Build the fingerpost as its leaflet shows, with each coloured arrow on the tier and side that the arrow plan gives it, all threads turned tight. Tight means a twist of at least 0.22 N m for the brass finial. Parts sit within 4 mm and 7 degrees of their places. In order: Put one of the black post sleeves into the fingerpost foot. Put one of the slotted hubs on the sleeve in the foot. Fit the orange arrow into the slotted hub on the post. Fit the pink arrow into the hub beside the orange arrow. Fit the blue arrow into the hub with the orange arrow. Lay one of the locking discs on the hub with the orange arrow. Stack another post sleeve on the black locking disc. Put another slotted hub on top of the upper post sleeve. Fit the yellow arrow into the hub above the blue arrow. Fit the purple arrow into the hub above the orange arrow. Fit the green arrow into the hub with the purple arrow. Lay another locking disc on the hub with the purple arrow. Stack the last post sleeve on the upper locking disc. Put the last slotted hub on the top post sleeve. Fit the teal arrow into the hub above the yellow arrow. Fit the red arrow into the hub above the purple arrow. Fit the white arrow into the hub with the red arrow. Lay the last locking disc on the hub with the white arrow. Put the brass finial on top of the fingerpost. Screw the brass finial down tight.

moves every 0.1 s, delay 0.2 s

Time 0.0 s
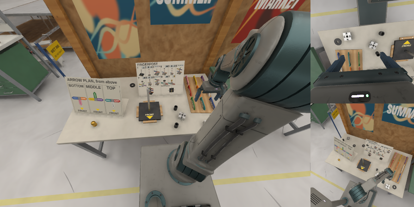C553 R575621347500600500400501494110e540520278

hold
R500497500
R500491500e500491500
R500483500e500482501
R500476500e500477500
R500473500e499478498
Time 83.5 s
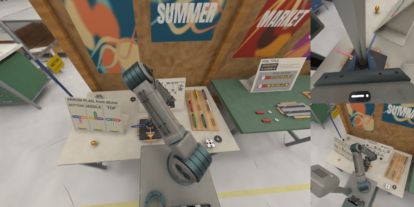C553 R487679339439568459444500583028e483567332

hold
hold
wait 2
R514488510
R529477518500499500500
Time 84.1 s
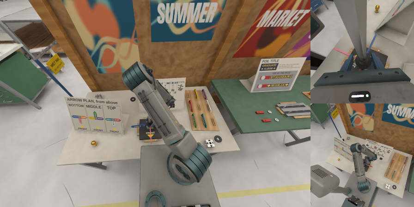C553 R487680338440569459444500583054e483567331

R544473519500497500500e524490510
R552478511500495500504e525497514
R558489498500489500500e524503518
R562500486500484500503e522510520
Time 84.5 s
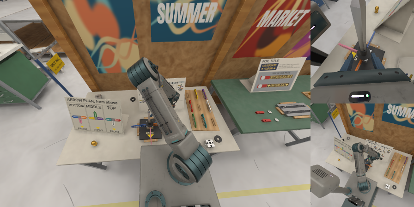C553 R497672344441569459443500582054e489564333

R563508478500481500500e521515521
R563510474499480500503e520516520
R563511474499479500500e520517519
R564511474500478500504e520517518
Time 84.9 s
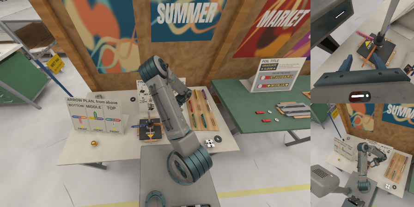C553 R523671340450569448428499569061e499567341

R563511475500479500500e519516516
R563511475500479499503e521517515
R564512475500479499500e521518514
R564511476500478499503e522517513
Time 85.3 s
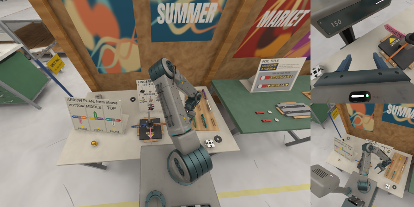C553 R549675329467569436411499545068e508574349

R564511476500479499500e523517512
R563512476500479499500e525517511
R563515477500481500500e531518511
R558519479500484500500e533521511
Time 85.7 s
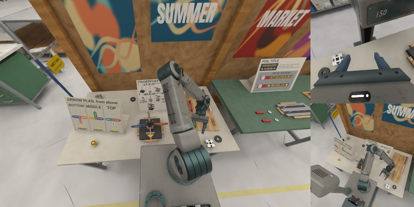C553 R576680319487569429401500517074e518581354

R543527484500490499500e529525510
R525531491500496499503e523525508
R510522496e512518505
R503509499501499500500e502507502
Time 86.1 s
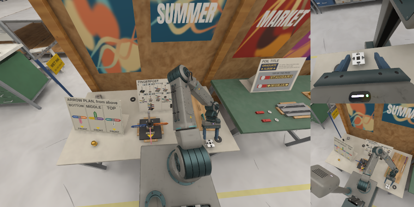C553 R599688310502569428400499496074e532589359

Re498501500
hold
hold
hold
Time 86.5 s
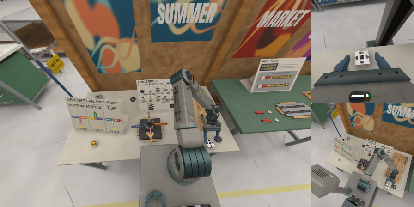C553 R602693309503569428400499495077e535594360

hold
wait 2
R501514495
R503527491500499499500
R503532491
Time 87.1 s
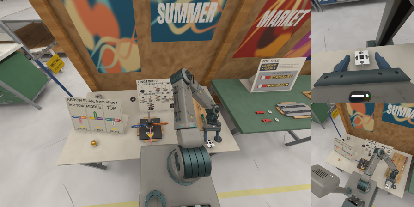C553 R601693309504570428400500495077e535594360

R502526493
R501516496
hold
hold
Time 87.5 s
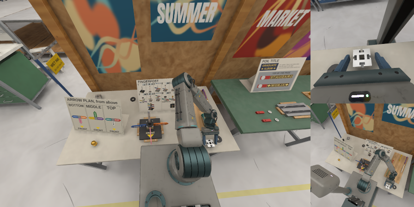C553 R602704306505569428400500494077e539602361

R499499500500500500460
R500499500500500501460
R500500500500500501460
R500500500500500500500
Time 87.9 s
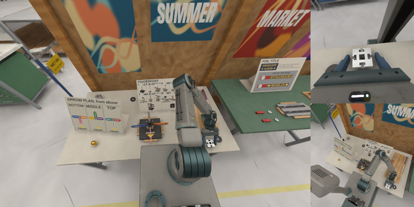C553 R603706305505570428400500494077e540603361

hold
hold
R500500500500500500460
R500500500500500500490
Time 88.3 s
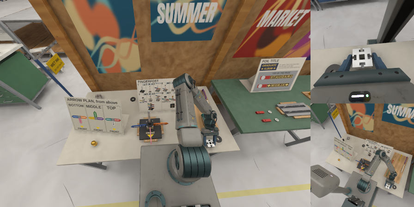C553 R603706306505570428400500494062e540603361

R500500500500500500490
R500500500500500500490
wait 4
R499480500
R496460502e483471496
R483451509
R468453515
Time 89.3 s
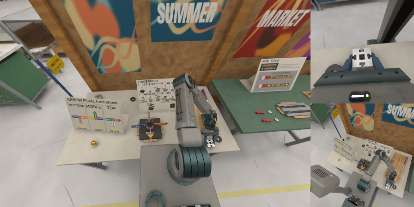C553 R602705305505569428400500494052e539601361

R457460521
R451467523
R448472525e448475479
R446473525e450477476
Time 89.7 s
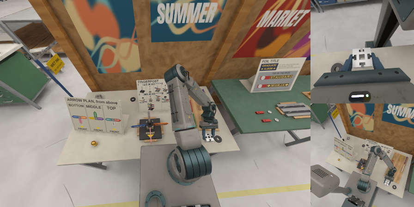C553 R591684311505570429400500493052e523584357

R446474525e455478474
R447474525e460477472
R447474525e465478470
R447473526500500500500e469480470
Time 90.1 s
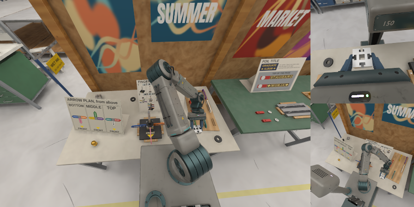C553 R569673322505570428400500493052e503574347

R447473525e473482471
R447474526e478484473
R446474526e482487475
R446474526e484490478
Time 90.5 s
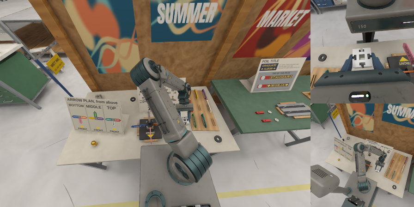C553 R549663331505570429400500493052e489565334

R446474525e486492481
R447474526e489495484
R447473526e491497488
R446473526e492500491
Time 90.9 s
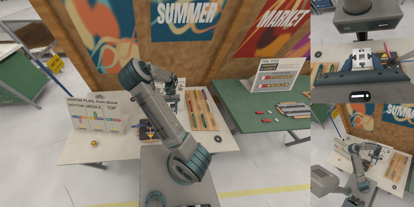C553 R524650343506570428400501493052e481560324

R446474525e492503494
R448475523e493505497
R456479512e497498495
R467484500499500501500e504489494
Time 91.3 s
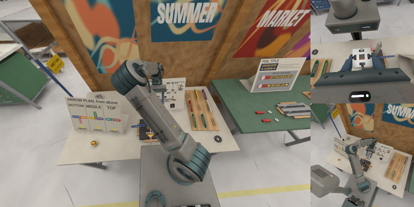C553 R502639353506570428400501493052e477559319

R483491496e506489495
hold
R500500501500500500500
hold
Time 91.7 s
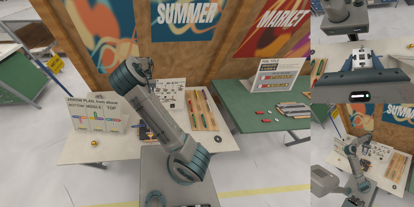C553 R488632355505569428400500493052e478557317

hold
hold
hold
hold
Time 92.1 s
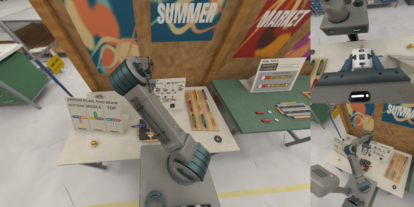C553 R488632355505569428400500493052e478557317

R501500485
R502501469
R503501460
R504503463
R503509476499501500500e497494486
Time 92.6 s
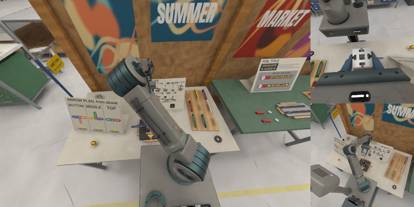C553 R488633349505569428400500493052e478553312

R501514488
R500517497
R501517500
R501522500
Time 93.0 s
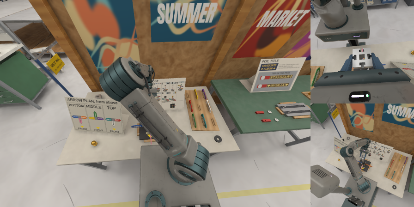C553 R489636338505569428400500494052e477550307

R500529500
R500538500e487522512
R500543500e486527514
R501545500e487529516
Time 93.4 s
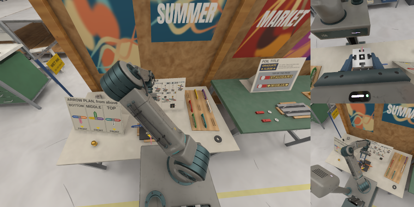C553 R489644338505569428400500494052e474555310

R501543501
R501532500
R500520500
R500509500
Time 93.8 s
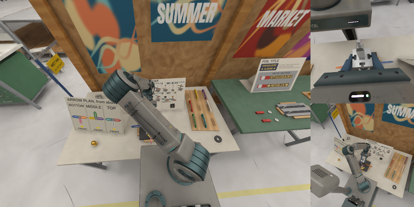C553 R489664338505569427400500493052e469567317

hold
hold
R501499500
hold
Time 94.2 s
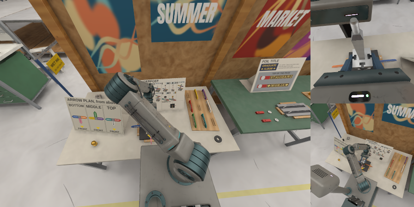C553 R489670338505569428400500493052e468570319

hold
R500500500500500500524
hold
hold
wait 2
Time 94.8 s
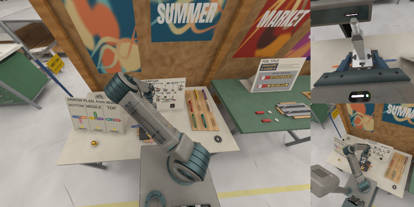C553 R489670338505569428400500494076e468570319

hold
R499488516
R500477533e509500510
R511474542501503500500e515500517
R523479539501509500496e521500523
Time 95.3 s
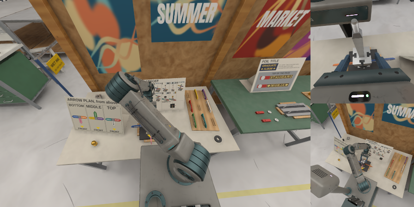C553 R489668340505569428400500493076e469570320

R537489528502519500500e527498527
R546501516503528500496e530498526
R546508510504532499500e531499525
R541509512504534498497e531501524
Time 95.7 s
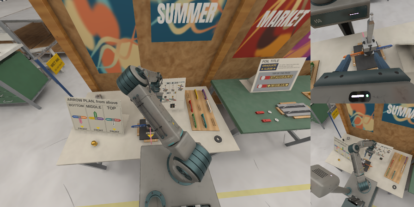C553 R497660355495570429400500507072e478569328

R538509516504534498500e531502523
R538509518504534498496e532504522
R539509520503534497500e532505520
R539509521503534497497e531506519
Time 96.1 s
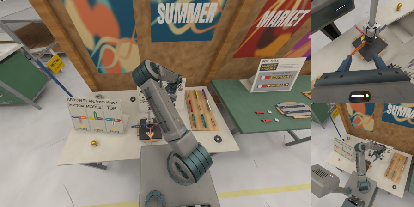C553 R517664362462575446418500558061e491570338

R539509523503534496500e530506517
R539509524503534496496e529506514
R539509524502534496500e528508513
R540509525501534496496e525507511
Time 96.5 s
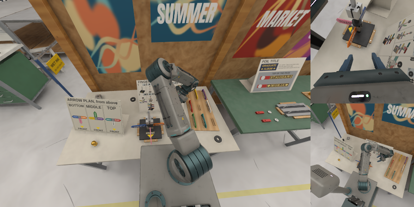C553 R534668371444579473456500590054e504572347

R540509525501534495500e523507510
R541509525501534495497e521507508
R542509526500534495500e518507507
R542509527499534496496e517508507
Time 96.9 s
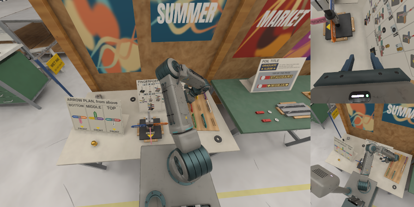C553 R550672381443582502504500600047e515575351

R541509526499534496500e514508506
R541509525499534496497e511509505
R541509526498534496500e509510505
R542509527497534496496e508513506
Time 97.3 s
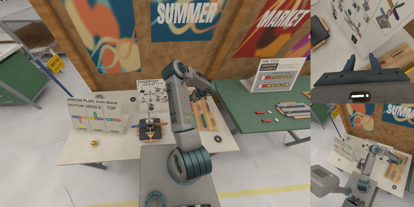C553 R568675392455585526551501586040e522579354

R541509528497534496500e505512505
R540509529497534497497e505514505
R539509530497534498500e505517506
R538509533497534498497e506521507
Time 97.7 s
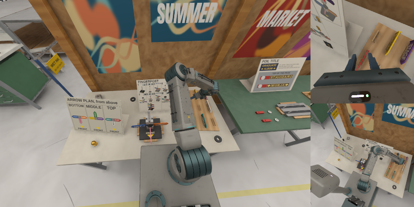C553 R586679403476589540586501551033e526584357

R538513539497530498500e513527508
R536518542497525498500e520532508
R527527533498515499500e522534507
R515530521500507499500e516530505
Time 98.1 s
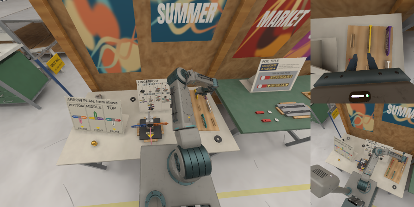C553 R603684418496591541600501508030e531593360

R506521509e509519503
R500508503
R499501501
R498500501500499500500
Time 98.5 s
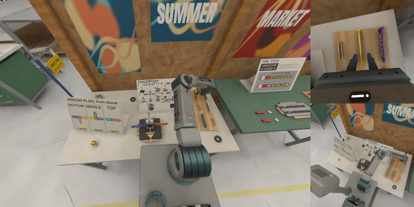C553 R609693425501591541600500497030e538604361

hold
R500500500
hold
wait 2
R498509511
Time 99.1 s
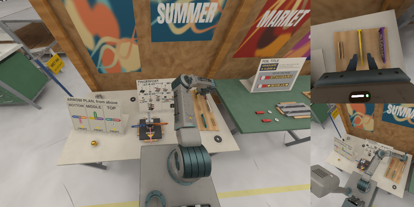C553 R608693425501591541600500498030e538605362

R496519521500499500500
R497524521
R499521513
R499513506
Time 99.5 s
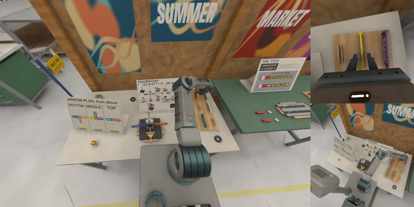C553 R607698431500592540600500499030e540608362

hold
hold
R501499500500500500470
hold
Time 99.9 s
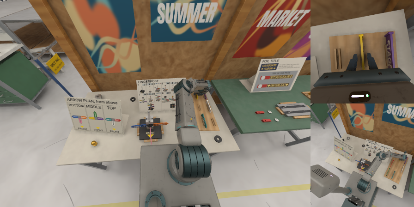C553 R607703433501591540600500499030e543613362

hold
hold
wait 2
R500479500e494490500
R500456500500499500500e491474499
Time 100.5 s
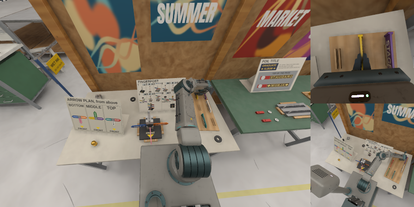C553 R607703434501591540600500499005e543613362

R499439500500496500500e492466498
R499435500500491500500e498463496
R498434500499484501500e506463493
R497433500499477501500e516467493
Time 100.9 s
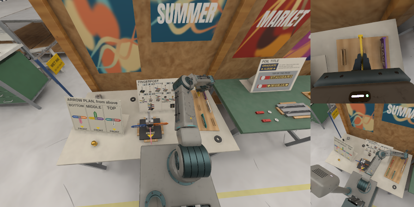C553 R607691433500591541600500500005e540605362

R497436499499471501500e523473492
R494440498499466501500e528477491
R488444493498464501500e525479490
R481449487498464501500e516480491
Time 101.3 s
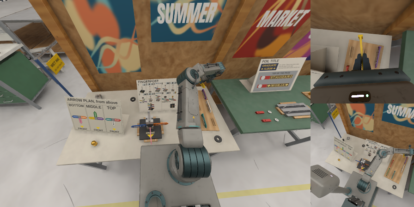C553 R606660433487592538595500531005e545591359

R472456481498464501500e502479491
R464463476498464500500e489478494
R458470472498463500500e477478494
R455476469498463500500e470479494
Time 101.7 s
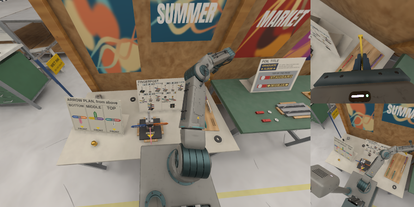C553 R599639428471592524567502574005e551582355

R454482467498463500500e465480493
R453485467498464500500e463479490
R453488467498464499500e464473485
R453490466498463499500e464472482
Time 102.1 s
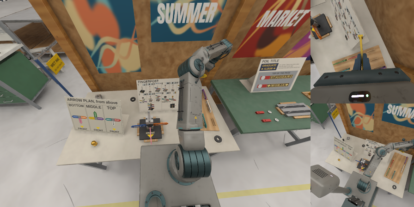C553 R581628415464593505521503598005e539572352

R454492466498463499500e461476480
R454494467499463499500e459479478
R454496467499463498500e458480475
R454497467499463498500e459479471
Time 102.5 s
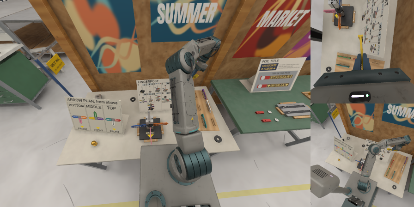C553 R562624402468593485470505595005e523561345

R454498467499463498500e462479467
R455499468499464498500e465479464
R456499469500464498500e468480461
R456499469500464499500e472479458
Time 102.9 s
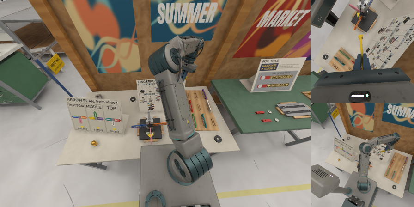C553 R543622388482594471426507567005e506552333

R455500469500464499500e476480456
R456500470500464499500e481480455
R456500471501464499500e487481454
R456499471501464499500e492482455
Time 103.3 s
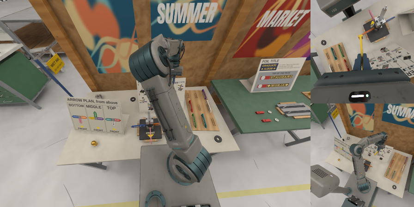C553 R525622375501594467403508522005e494543316

R456500471501464499500e496484456
R456500472501464499500
R455501472501464500500
R455502472501465500500
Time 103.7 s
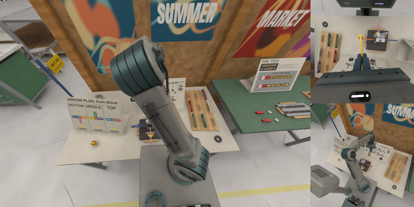C553 R506622363518595474405510469005e490536297

R455504472501465500500
R454505473501465500500e503494473
R454509474501465500500e500496476
R454514474501465501500e498498480
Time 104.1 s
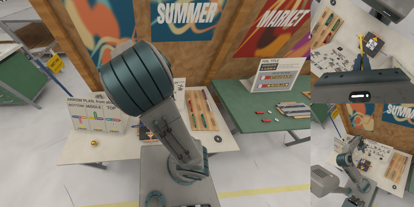C553 R489623353528595486428511431005e493530282

R456525475501466501500
R461538478501470501500
R478552486501476501500
R496559496500483501500
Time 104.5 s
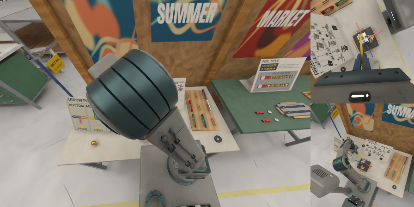C553 R468629341530595506478513403005e491530274

R515552501500491501500
R524538503500496501500e488509508
R519520501
hold
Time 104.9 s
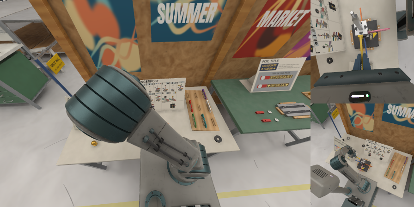C553 R464652337528595514504513401005e482536275

hold
hold
hold
hold
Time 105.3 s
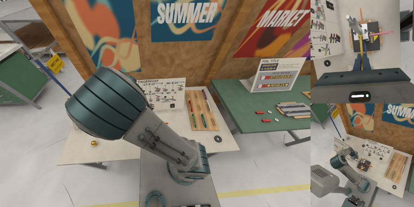C553 R469657338527595514505513401005e481537276

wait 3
R500503502
R500505503
R501505503
R502504501
R502503500
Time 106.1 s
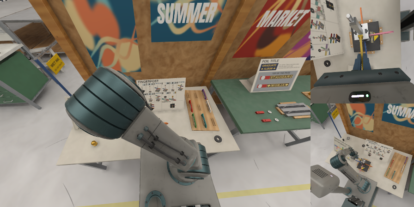C553 R468658339527595514505513401005e480537277

R502503499
R502502498
R503502497
R502501498
